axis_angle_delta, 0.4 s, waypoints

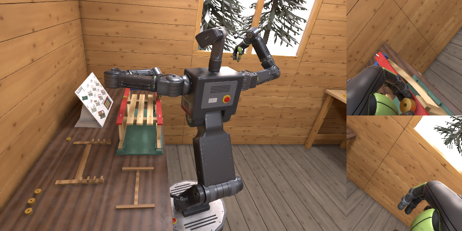R 360 -403 479, 0 0 -100, 98 -18 0, 34, tips 15 22 125, 24 71 126, 6 72 126, -10 40 66, -22 39 60. L 380 180 224, 5 6 -100, -86 51 -1, 19, tips 14 -28 124, 24 -61 125, 7 -65 125, -10 -43 56, -22 -42 51. Base. Camera -917 617 831, 80 -35 -48, -36 -93 7

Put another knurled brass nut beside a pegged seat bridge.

right position: 0.0 0.0 0.0; gripper: 3.5; thumb: 0.0 0.0 0.0; index: 0.0 0.0 0.0; middle: 0.0 0.0 0.0; ring: 0.0 0.0 0.0; little: 0.0 0.0 -0.1
left position: 0.0 0.0 -0.2; rotation: -0.76 -0.05 -0.65 1.2; gripper: 0.4; thumb: 0.1 -0.8 -0.2; index: -0.1 0.3 -0.1; middle: 0.0 0.5 -0.2; ring: 0.0 0.0 0.0; little: 0.0 0.0 0.0
base: 0.0 0.0 0.0
